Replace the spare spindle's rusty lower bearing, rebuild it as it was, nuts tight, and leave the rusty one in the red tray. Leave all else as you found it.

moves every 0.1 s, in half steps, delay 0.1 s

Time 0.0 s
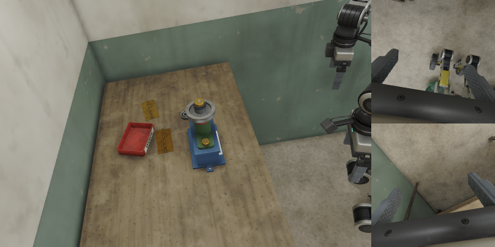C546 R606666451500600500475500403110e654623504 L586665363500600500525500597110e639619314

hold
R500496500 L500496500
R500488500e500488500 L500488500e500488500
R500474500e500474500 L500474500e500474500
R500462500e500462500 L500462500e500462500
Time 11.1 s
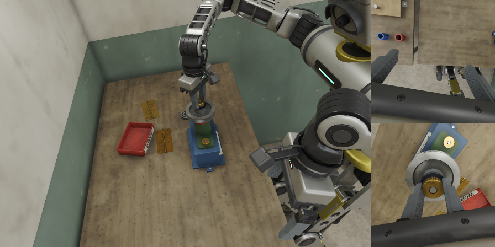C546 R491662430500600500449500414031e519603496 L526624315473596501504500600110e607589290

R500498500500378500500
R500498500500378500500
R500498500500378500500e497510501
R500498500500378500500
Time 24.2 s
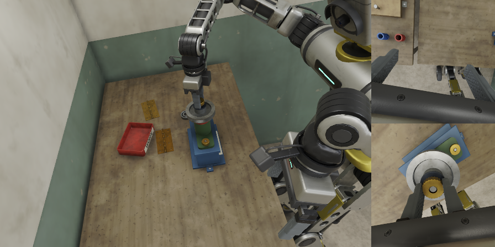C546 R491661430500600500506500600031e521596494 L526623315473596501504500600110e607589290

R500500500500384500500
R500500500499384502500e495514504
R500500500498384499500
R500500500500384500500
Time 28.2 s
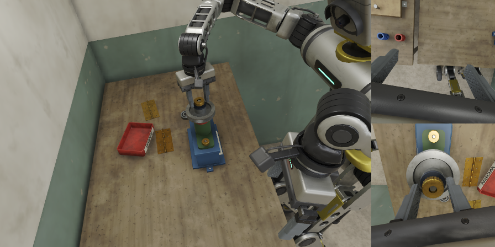C546 R491661430500600500401500485044e519603496 L526623315473596501504500600110e607589290

R500500500500616500500e505482498
R500500500500616500500
R500500500500616500500
R502500501500616500500
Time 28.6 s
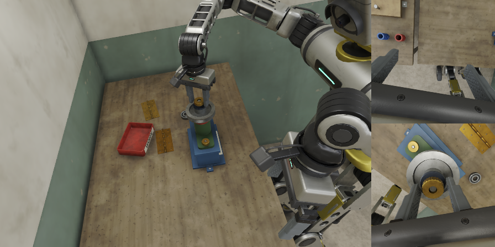C546 R491661430500600500423500564044e519600496 L526623315472596501504500600110e607589290

R500500500500616500500e507478495
R500500500500614500500
R500498500500614500500
R500500500500616500500
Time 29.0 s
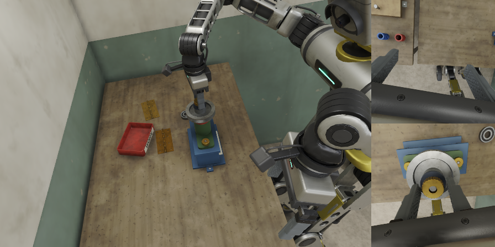C546 R491661430500600500486500599044e521597495 L526623315473596501504500600110e607589290

R500500500501610498500
R500500500501576498500e505484494
R498500499500540500460
R500500500500516500460
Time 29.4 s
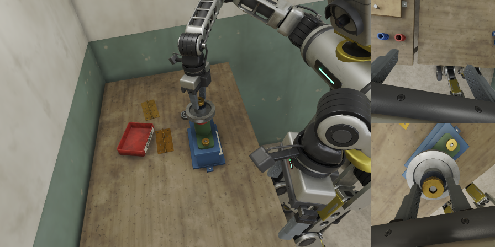C546 R491661430500600500552500586044e522593494 L526624315473596501504500600110e607589290

R500500500500504500460
R500500500500500500490
R500500500500490500490
R500500500500450500490
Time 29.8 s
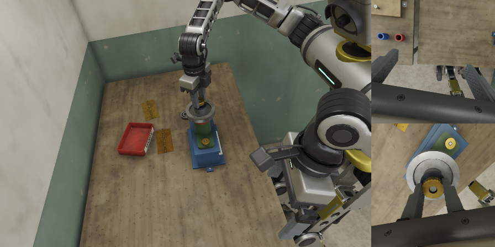C546 R491661430500600500551500586031e522594494 L526623315473596501504500600110e607589290

R500500500500406500500
R500498500500386500500
R500498500500382500500e496514507
R500498500500380500500
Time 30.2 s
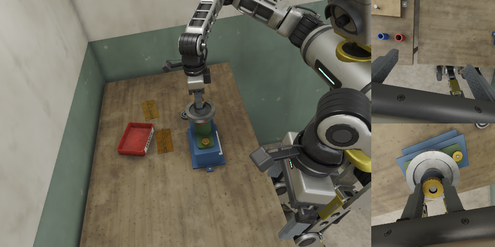C546 R491661430500600500489500599031e520597495 L526623315473596501504500600110e607589290

R500498500500380500500
R500498500498380499500
R500498500498380499500e497512505
R500498500498380499500
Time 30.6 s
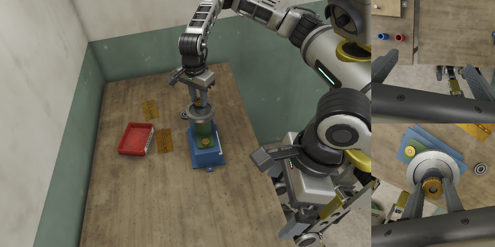C546 R491661430500600500411500546031e519601496 L526623315473596501504500600110e607589290

R500498500498380499500
R500498500498380499500
R500498500498380499500e498512504
R500498500498380499500
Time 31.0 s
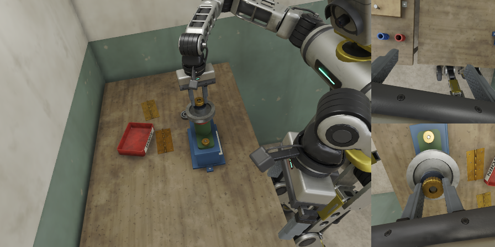C546 R491661430500600500404500472031e518604496 L526624315473596501504500600110e607589290

R500498500498380499500
R500498500498380499500e496512503
R500498500500380500500
R500498500500380500500
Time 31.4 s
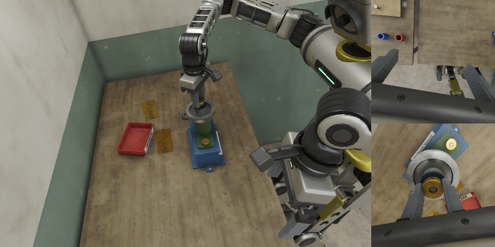C546 R491661430500600500471500404031e517607497 L526623315472596501504500600110e607589290

R500498500500388500500
R500496500500428500500e500502500
R500492500
R500494500501496498500
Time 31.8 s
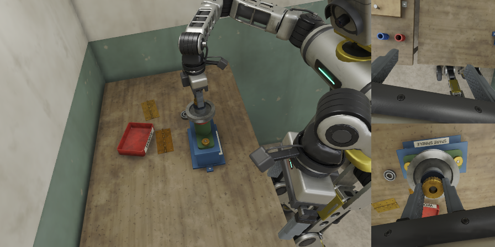C546 R491660430500600500524500403031e517608497 L526624315473596501504500600110e607589290

hold
R500500500500500500500
hold
R502494501
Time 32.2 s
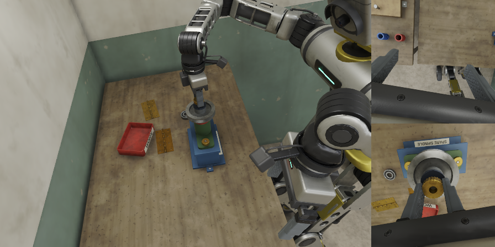C546 R491660430500600500524500403031e517608497 L526623315473596501504500600110e607589290

R501474498
R498456495
R495462475
R490488454
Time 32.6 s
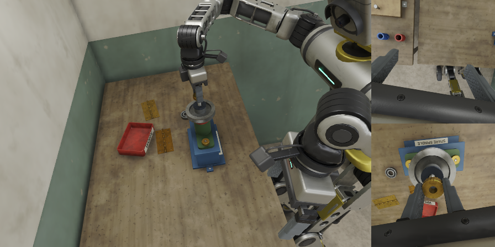C546 R490653428500600500524500403031e517605495 L526623315472596501504500600110e607589290

R485522434
R485548422
R484564419e473518427
R485570422
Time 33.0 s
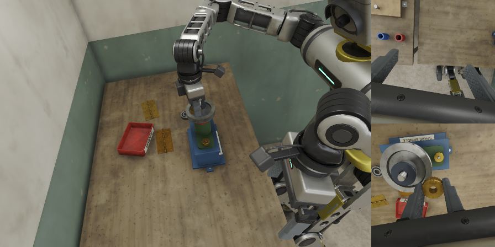C546 R488659414500600500524500403031e512606484 L526623315473596501504500600110e607589290

R484574426
R484578428
R484580431
R486580432
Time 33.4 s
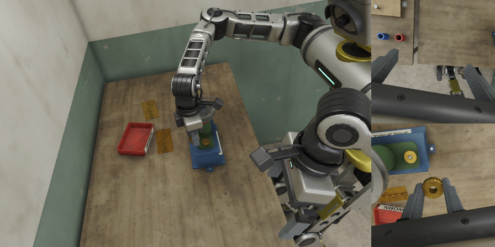C546 R484678397501600500524500403031e507615465 L526623315473596501504500600110e607589290

R485582434
R486584436
R487586439
R488588442
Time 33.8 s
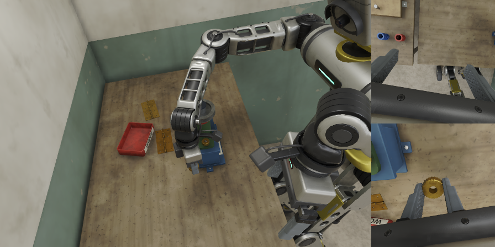C546 R481695383501600500524500403031e508626449 L526623315473596501504500600110e607589290

R487590448
R489588456
R493574471
R496556486
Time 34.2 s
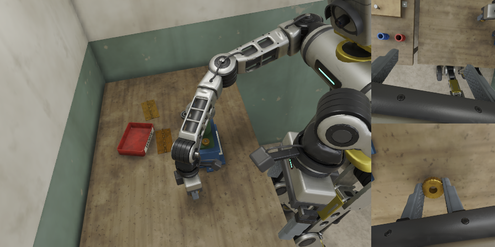C546 R480713374501600500524500403031e513639434 L526624315473596501504500600110e607589290

R496530495
hold
hold
hold
R500500500500500500513
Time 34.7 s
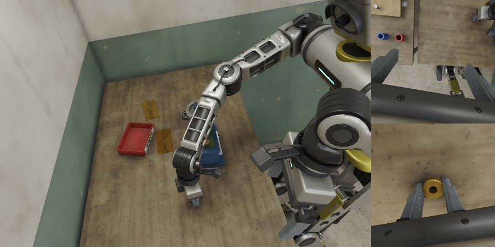C546 R479717373500600500524500403031e515641432 L526623315473596501504500600110e607589290

hold
hold
hold
R502484501
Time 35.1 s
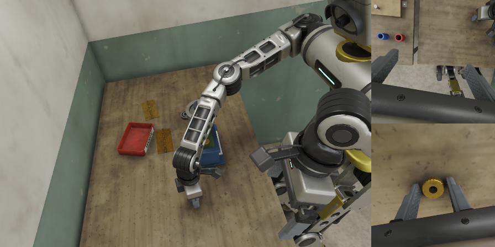C546 R479717373500600500524500403044e515641432 L526623315473596501504500600110e607589290

R501458503500502500500
R502428510500506500500
R504410518500512500500
R506400528500516500503
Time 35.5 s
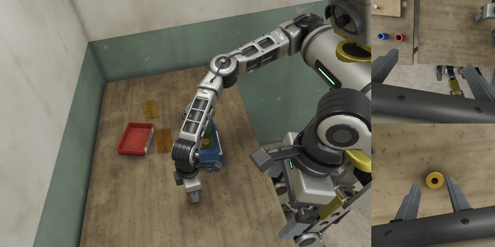C546 R480704375500600500519500402044e511633438 L526624315473596501504500600110e607589290

R506400535501518498500e482432552 Le500500500
R508404545501518498500
R512410551501520498500
R512414558500520500503
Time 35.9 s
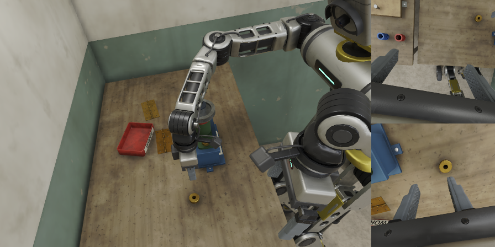C546 R481683384500600500506500400047e508619451 L526624315473596501504500600110e607589290

R514416564500520500500
R516420569501522498500
R516426574501522498500
R515432578501520498503
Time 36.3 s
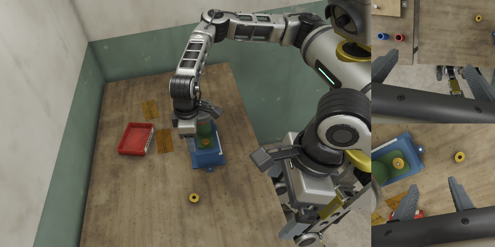C546 R485666398500600500490500401050e509609467 L526624315473596501504500600110e607589290

R517438584501520498500
R519448589500520500500
R521462594500518500500e530480590
R519486589501514498500e531492584
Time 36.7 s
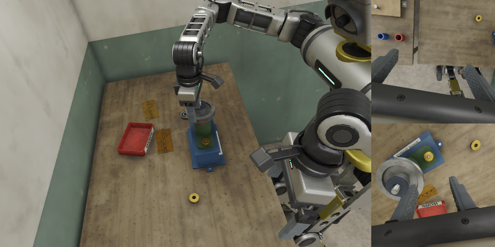C546 R488656414499600500477499403053e512605480 L526624315473596501504500600110e607589290

R516514576501508498500e526508570
R511538553501504498500
R505550530
R502544513
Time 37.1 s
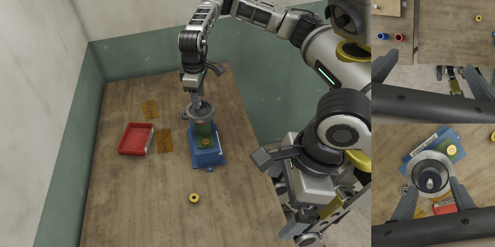C546 R491661429500600500472500404053e517607497 L526623315473596501504500600110e607589290

R501522503
hold
hold
hold
R500500500500500500460
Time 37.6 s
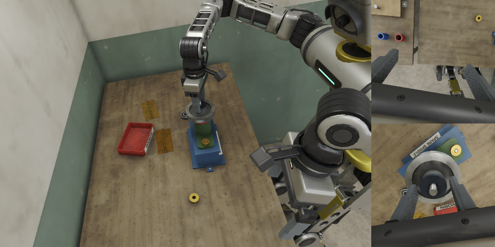C546 R491664430500600500472500404053e517609497 L526623315473596501504500600110e607589290

R500500500500500500460
R500500500500500500460
R500500500500500500490
R500484500500500500490
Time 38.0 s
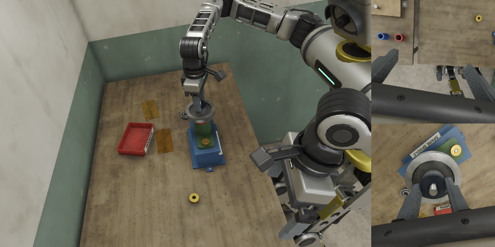C546 R491664430500600500472500404040e517609497 L526623315473596501504500600110e607589290

R500456500500502500490
R499436497
R499430493500500500500
R501450476
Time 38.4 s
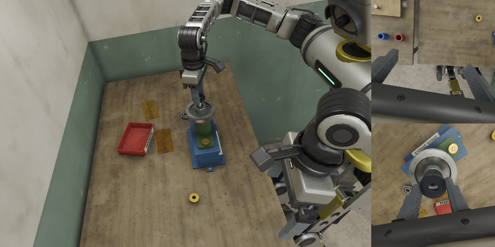C546 R491654429500600500471500404040e518606496 L526623315473596501504500600110e607589290

R505488453e487482459
R508528434
R508554425
R507568422
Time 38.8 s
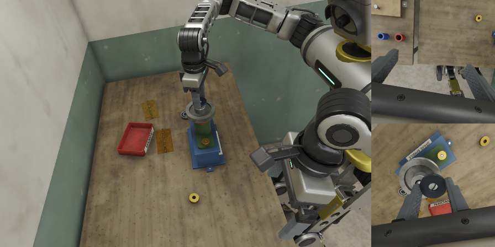C546 R492654419500600500472500404040e515602489 L526623315473596501504500600110e607589290

R508572425
R509574428
R508576429
R507578431
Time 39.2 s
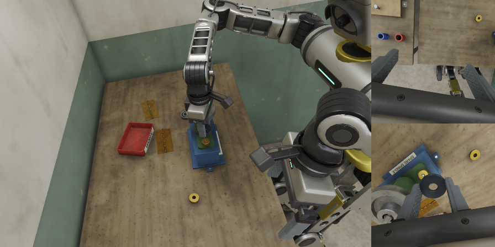C546 R494671401501600500471500404040e509610471 L526623315473596501504500600110e607589290

R506580433e489534431
R508582434
R507584436
R507586440
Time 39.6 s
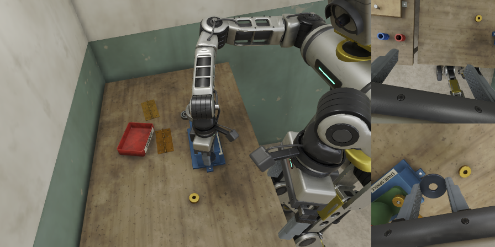C546 R495689387500600500471500404040e507619456 L526623315473596501504500600110e607589290

R506586442
R506588446
R505590453
R503580463
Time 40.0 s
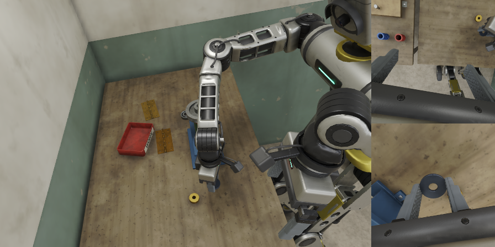C546 R497708375501600500471500404040e510631443 L526623315473596501504500600110e607589290

R501564480
R500540491
R499518497
hold
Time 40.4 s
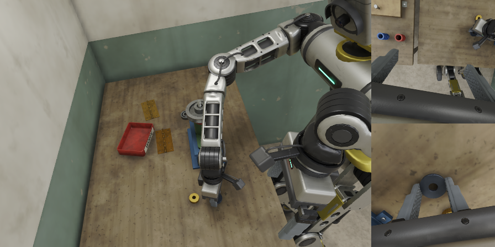C546 R497718372500600500471500404040e512637438 L526623315473596501504500600110e607589290

hold
R502500501500500500514
hold
hold
hold
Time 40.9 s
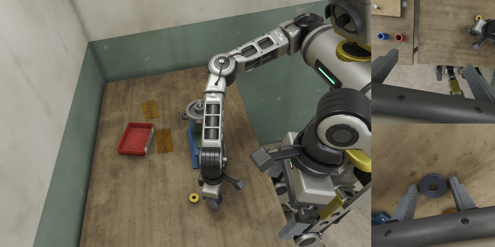C546 R497718372500600500472500404054e512637438 L526623315473596501504500600110e607589290

R499484502
R500454500
R498424504
R497404514
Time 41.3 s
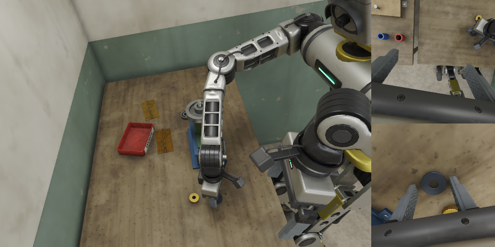C546 R497711372500600500471500404054e510632440 L526623315473596501504500600110e607589290

R497398528
R495398540
R495404552
R494408563e497438566
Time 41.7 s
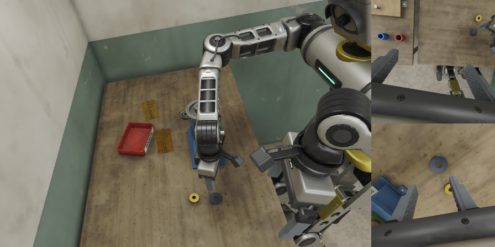C546 R496690379500600500471500404054e508619451 L526624315473596501504500600110e607589290

R493414569501500498497
R491418572
R491422577
R491426581
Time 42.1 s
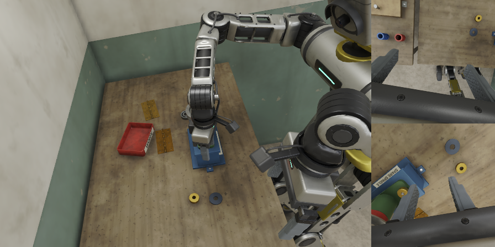C546 R495672394500600500471500404051e509609467 L526623315473596501504500600110e607589290

R491432586
R491438590
R491450595500500500500
R490466596
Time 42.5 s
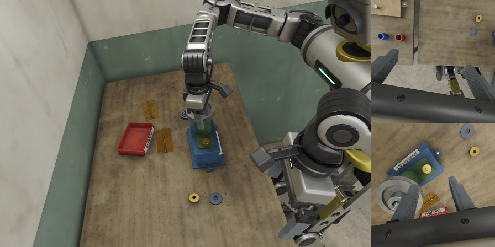C546 R493657412500600499472500404051e513604485 L526623315473596501504500600110e607589290

R491496586
R493532564e520514553
R496556538
R499562515
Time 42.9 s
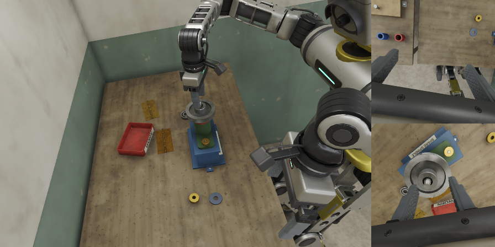C546 R491657428500600499472499404051e517606495 L526623315473596501504500600110e607589290

R501550503
R500524500
hold
hold
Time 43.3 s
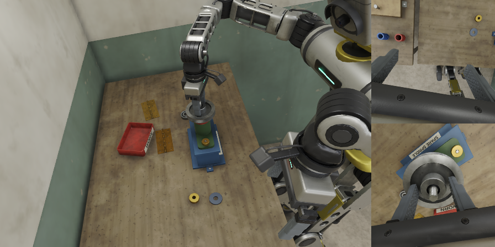C546 R491667430500600500471500404051e517610497 L526623315473596501504500600110e607589290

R500500500500500500460
R498500499500500500460
R500500500500500500464
hold
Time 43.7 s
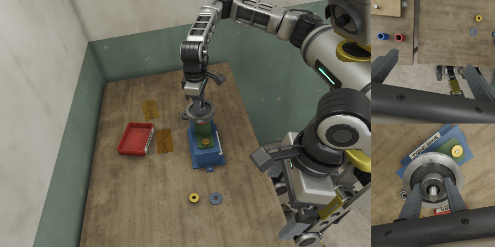C546 R491667430500600500471500404037e517610497 L526623315473596501504500600110e607589290

R500494500
R500468500
R500434500
R498400499
R500388496
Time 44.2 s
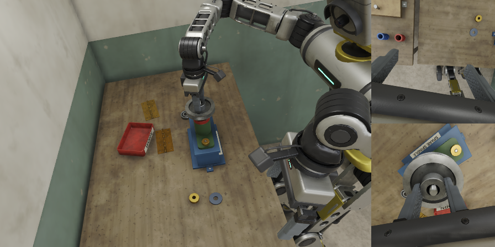C546 R491659430501600500471500404037e518606497 L526623315473596501504500600110e607589290

R507414483e504458480
R516452465e497470471
R527496440e487486457
R534526418e477496441
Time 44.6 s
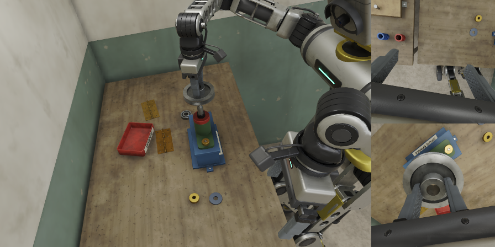C546 R492645426500600500471500404037e518601493 L526623315473596501504500600110e607589290

R538548410e474504432
R538554410e476508426
R539558412500500500500e478514425
R538558414e481516420
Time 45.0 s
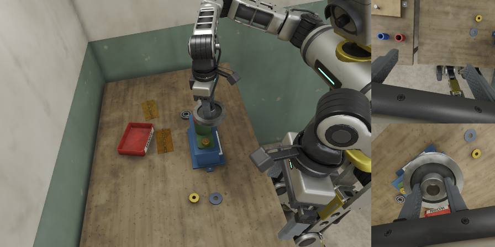C546 R501656406500600500472500404037e512602475 L526624315473596501504500600110e607589290

R537562416e485522422
R535564417e489526417
R534568418e494530418
R532570422e498534418
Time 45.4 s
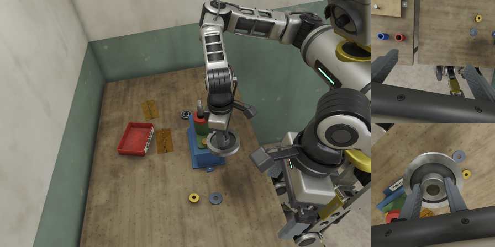C546 R509670388500600500471500404037e509608458 L526624315473596501504500600110e607589290

R533572425e503540418
R531574428e508542421
R530578430e512548425
R527584435e517554430
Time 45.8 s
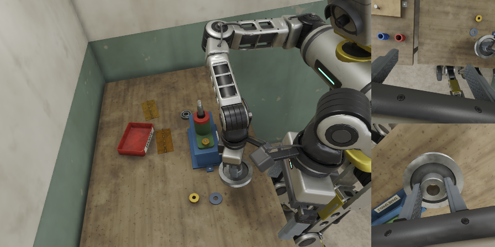C546 R515685374500600500472500404037e510615444 L526623315473596501504500600110e607589290

R523590442e521554434
R518590453
R510576472
R506556489
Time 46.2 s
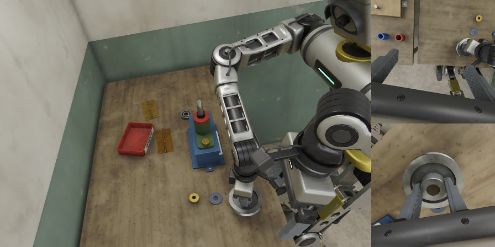C546 R521707361500600500471500404037e515629428 L526623315473596501504500600110e607589290

R501528498
hold
hold
hold
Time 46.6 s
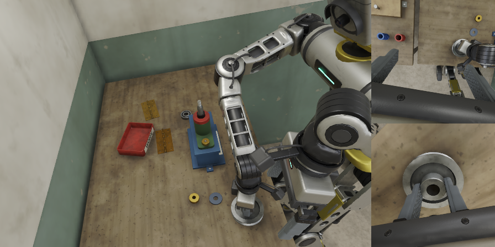C546 R521712360500600500472500404037e516632427 L526624315473596501504500600110e607589290

R500502500500500500512
hold
hold
R499500502
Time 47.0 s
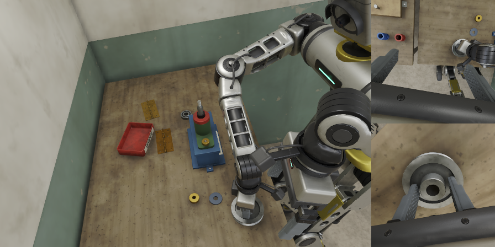C546 R521712360500600500472500404049e516632427 L526623315473596501504500600110e607589290

R498484504
R498458504
R494430511
R491410522500498500500
